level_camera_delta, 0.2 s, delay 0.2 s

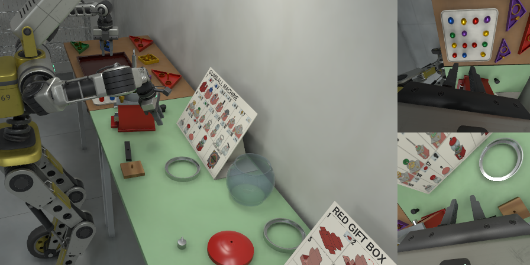R -105 869 1429, 35 93 15, -4 17 -98, 30. L -386 792 1875, 0 100 0, 99 0 13, 26. Base. Camera 1024, 3 54 84, 100 -5 0

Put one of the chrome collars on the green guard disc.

R532565444489466483500 L500500500500500500500 B500500500
